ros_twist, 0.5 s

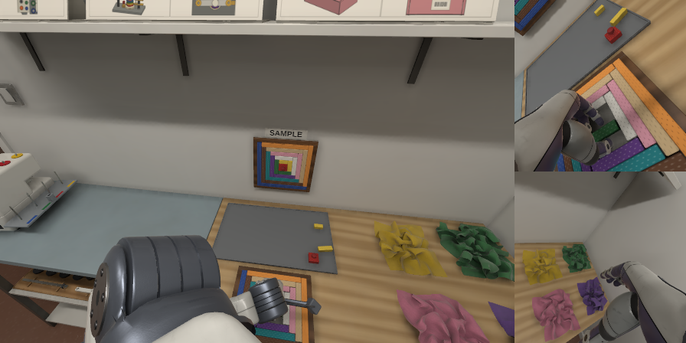R 595 35 522, 0 0 -100, 100 0 0, 96, tips 15 -12 123, 21 106 124, 4 106 125, -13 107 122, -28 104 102. L 288 300 30, -10 -13 -99, -63 -76 17, 12, tips 15 -28 124, 15 -67 125, 7 -44 69, -10 -41 61, -21 -39 58. Base. Camera 96 75 739, 42 70 -58, 86 -52 0

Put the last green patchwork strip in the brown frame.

right_twist: {linear: {x: 0.000, y: 0.000, z: 0.000}, angular: {x: 0.00, y: 0.00, z: 0.00}}
right_gripper: {position: 0.096}
right_thumb: {thumb_x: 0.000, thumb_y: 0.000, thumb_z: 0.000}
right_index: {index_x: 0.000, index_y: 0.000, index_z: 0.000}
right_middle: {middle_x: 0.000, middle_y: 0.000, middle_z: 0.000}
right_ring: {ring_x: 0.000, ring_y: 0.000, ring_z: 0.000}
right_little: {little_x: 0.000, little_y: 0.000, little_z: 0.000}
left_twist: {linear: {x: -0.023, y: -0.028, z: 0.005}, angular: {x: -0.22, y: 0.21, z: 0.00}}
left_gripper: {position: 0.013}
left_thumb: {thumb_x: 0.000, thumb_y: 0.000, thumb_z: 0.000}
left_index: {index_x: 0.000, index_y: 0.000, index_z: 0.000}
left_middle: {middle_x: 0.000, middle_y: 0.000, middle_z: 0.005}
left_ring: {ring_x: 0.000, ring_y: 0.000, ring_z: 0.010}
left_little: {little_x: 0.000, little_y: 0.000, little_z: 0.000}
cmd_vel: {linear: {x: 0.000, y: 0.000}, angular: {z: 0.000}}
